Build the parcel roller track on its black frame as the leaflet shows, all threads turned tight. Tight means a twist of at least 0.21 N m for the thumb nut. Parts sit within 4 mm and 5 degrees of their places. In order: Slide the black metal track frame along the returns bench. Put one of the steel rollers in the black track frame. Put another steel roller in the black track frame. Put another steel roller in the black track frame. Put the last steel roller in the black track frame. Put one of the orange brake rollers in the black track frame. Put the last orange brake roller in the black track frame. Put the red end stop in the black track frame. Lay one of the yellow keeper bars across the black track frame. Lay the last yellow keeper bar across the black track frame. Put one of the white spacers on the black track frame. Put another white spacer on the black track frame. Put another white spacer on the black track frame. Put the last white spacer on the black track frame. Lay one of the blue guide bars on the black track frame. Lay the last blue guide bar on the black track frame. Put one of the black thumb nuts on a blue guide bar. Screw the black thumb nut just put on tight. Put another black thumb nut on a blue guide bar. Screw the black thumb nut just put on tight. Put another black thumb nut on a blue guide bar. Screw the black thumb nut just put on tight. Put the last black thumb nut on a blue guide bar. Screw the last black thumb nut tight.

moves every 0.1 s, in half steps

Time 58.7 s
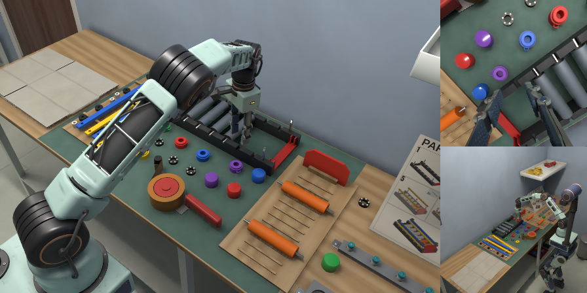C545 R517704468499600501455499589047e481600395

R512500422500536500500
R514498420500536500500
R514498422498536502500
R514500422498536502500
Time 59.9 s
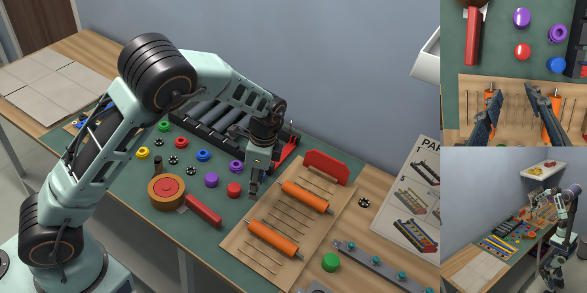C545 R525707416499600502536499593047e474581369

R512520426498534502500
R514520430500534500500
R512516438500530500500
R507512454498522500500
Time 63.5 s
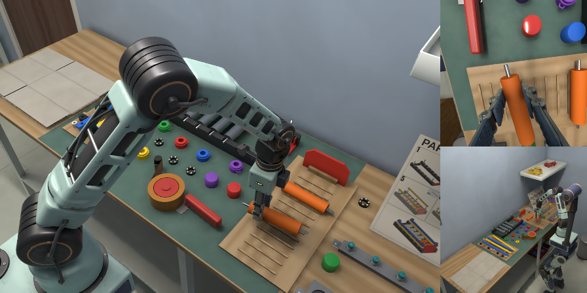C545 R528709405499600501549500587034e475581366

R498444556500464500500
R498446558500464500500
R498446558500464500500
R498452558500464500500
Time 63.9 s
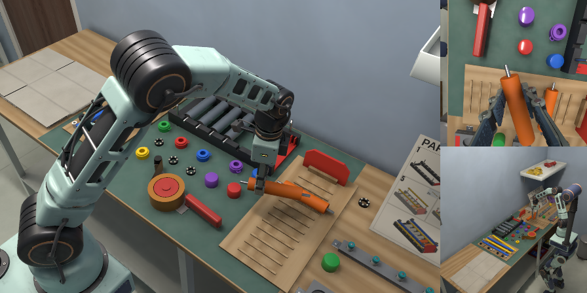C545 R527698417499600501524500597034e472580368

R498462562500464500500
R496474568500464500500
R496484572500464498500
R498492576500464498500
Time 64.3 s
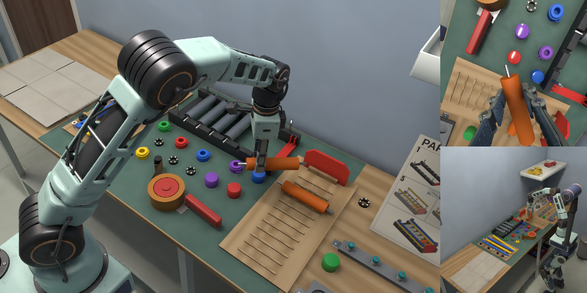C545 R527693432499600500496500600034e474582373

R496498580500464500500e525532533
R496502578500464500500
R498500576502464498500
R496504576502464498500
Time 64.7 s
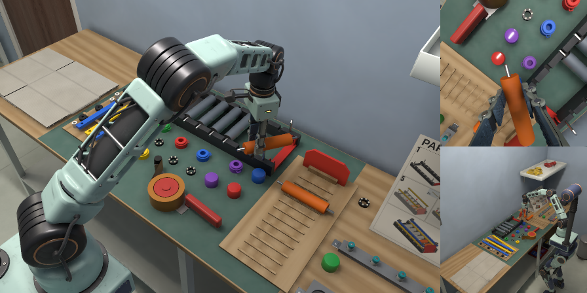C545 R526693449499600500469500595034e479590381

R496510576500464500500
R496522572500464500500
R496530572502464500500
R498536568502464498500
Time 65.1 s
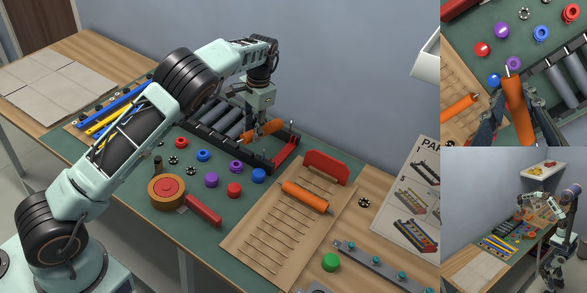C545 R526698465498600500444499583034e483600392

R498538566502464498500
R498538564502466498500
R496538560500470500500
R497538546500476500500
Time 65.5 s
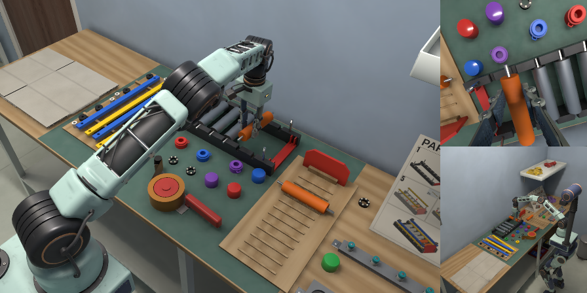C545 R525707479498600499426499567034e484614403

R499536530502484498500
R500528514502492498500
R500516504
R500508500
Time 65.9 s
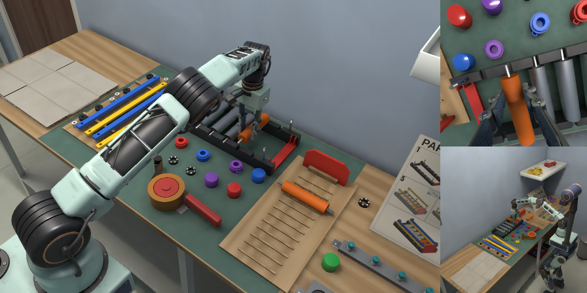C545 R525713481499600500422499563034e484620407

hold
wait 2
R500504500
R500508502
R498516504
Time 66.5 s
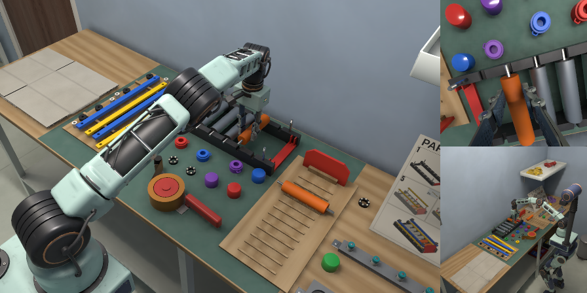C545 R525714481499600500422499563034e485621407

R498518504
R500520502
R500518500
R500516500
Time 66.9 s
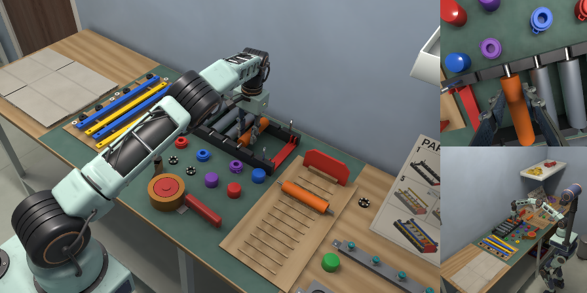C545 R525718482499600500422499563034e485623408

R500512500
R500510500
R500506500
hold
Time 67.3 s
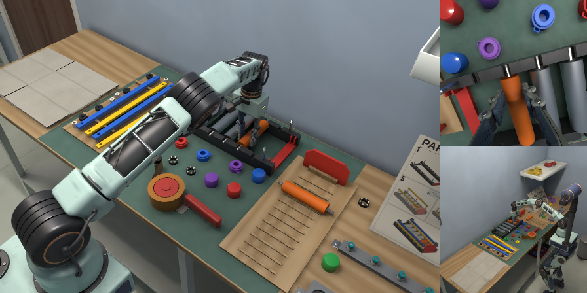C545 R525721482499600500422499563034e485624409

hold
hold
R500500500500500500510
R500500500500500500509
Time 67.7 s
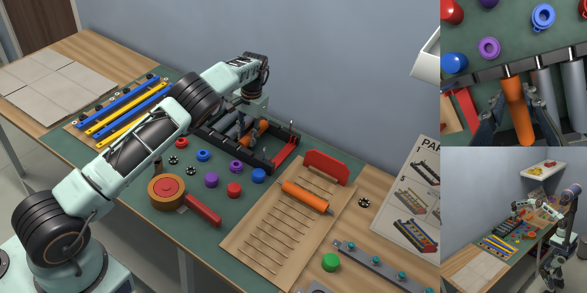C545 R525721482499600500422499563038e485624409

hold
hold
hold
hold
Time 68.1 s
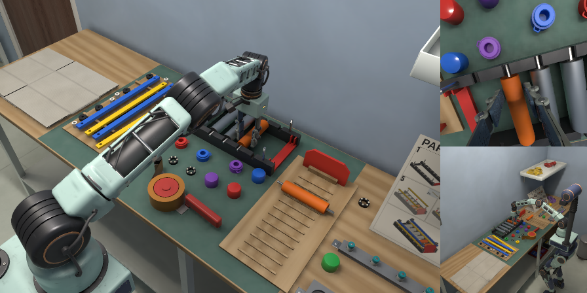C545 R525721482499600500422499563043e485624409

hold
hold
hold
R500492500
R500480500500500500504
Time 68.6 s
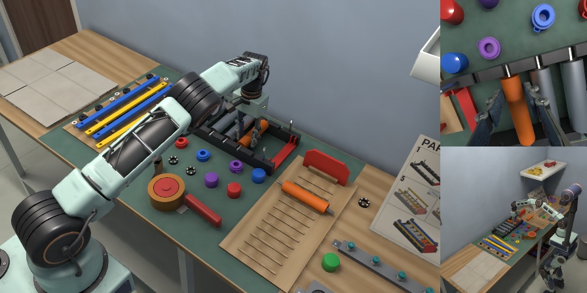C545 R525720482499600500422499563043e485624409

R502464496500504500500e502484488
R508454490500510500500
R513450480500520500500
R517448473500528500500
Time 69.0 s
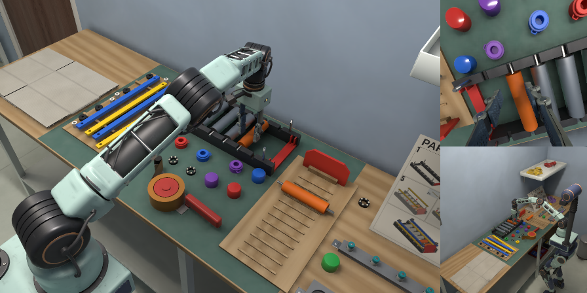C545 R526711480499600500428500569047e485619406

R519448467500534500500
R521450465500536500500
R521452467500536502500
R523454465500536502500
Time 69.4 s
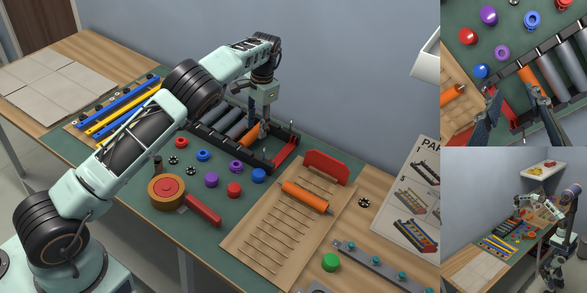C545 R531700473499600500448499585047e485611400

R525460461500536500500
R525466459500536500500
R529476455500538500500
R531488451500536500500
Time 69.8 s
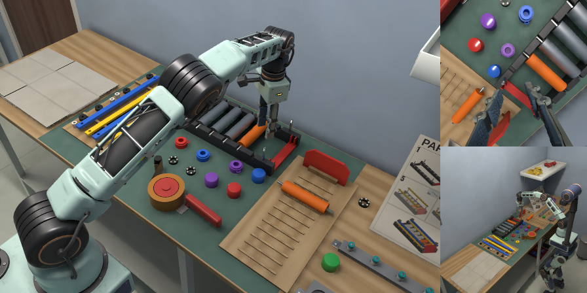C545 R536692464499600501474499597047e485605395

R534496449500536500500
R534500447500536500500
R534502447500538500500
R532506449500538500500e513496474
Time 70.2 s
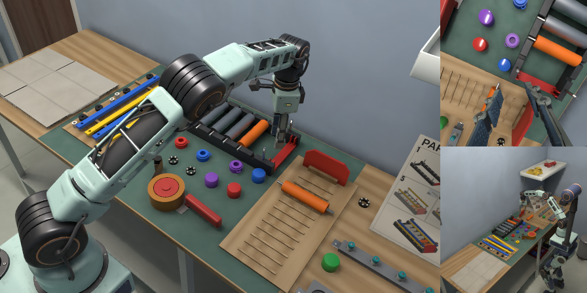C545 R544692452499600501502499600047e486602389

R531516453500536500500
R529528457500534500500
R525536461500534500500
R523544463500536500500
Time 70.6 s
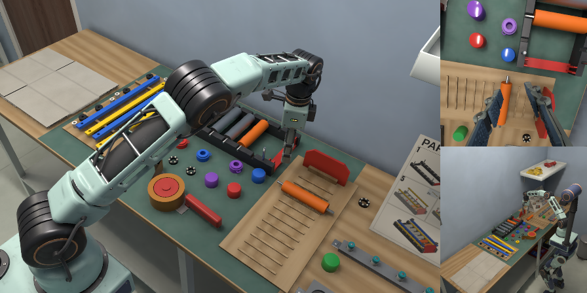C545 R550697443499600501529499596047e489602384

R523546465500536500500
R523548465500536500500
R521544467500534500500
R519538471500530500500
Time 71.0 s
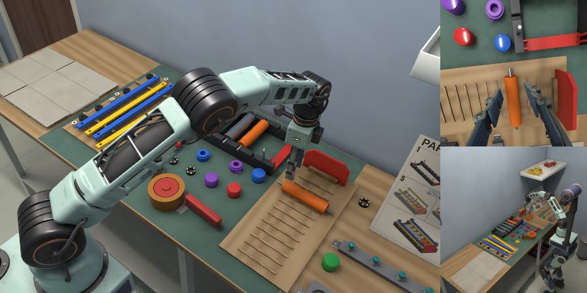C545 R555708435499600501554500584047e492605383

R513528480500522500500
R510518486500514500500
hold
hold
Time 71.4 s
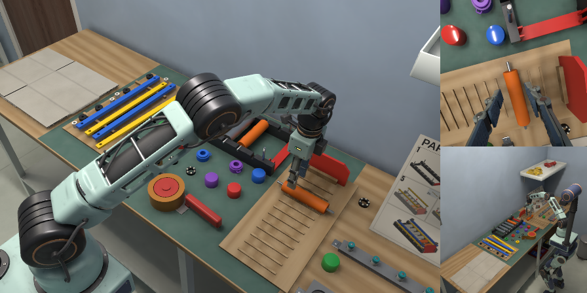C545 R557712432499600501563500577047e493607382

R500500500
hold
R500502500
R500510500
R498520500
